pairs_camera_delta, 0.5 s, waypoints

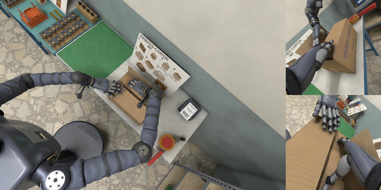R -39 -12 1039, -12 27 95, -69 -71 11, 96, tips 15 -36 106, 21 129 107, 5 129 109, -13 131 104, -31 125 83. L -229 -26 1032, 20 24 95, -97 -11 24, 30, tips 56 -104 75, 26 -142 99, 5 -155 100, -19 -146 95, -40 -123 85. Base. Camera 1969, 13 -28 -95

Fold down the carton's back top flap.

R: position x=+1 y=+2 z=+4 rotation rx=-0.3 ry=+0.0 rz=+0.1 thumb thumb_x=+1 thumb_y=+0 thumb_z=+1 index index_x=+0 index_y=+1 index_z=+0 middle middle_x=-1 middle_y=+1 middle_z=+0 ring ring_x=+0 ring_y=+0 ring_z=+0 little little_x=+0 little_y=+0 little_z=+0 | L: position x=-17 y=+10 z=+0 rotation rx=-2.5 ry=-15.7 rz=+3.6 grip=-14 thumb thumb_x=-1 thumb_y=+0 thumb_z=+0 index index_x=+2 index_y=+2 index_z=+1 middle middle_x=+3 middle_y=+6 middle_z=+6 ring ring_x=+1 ring_y=+1 ring_z=+2 little little_x=+0 little_y=+0 little_z=+0 | base forward=+0 left=+0 turn_left=+0.0
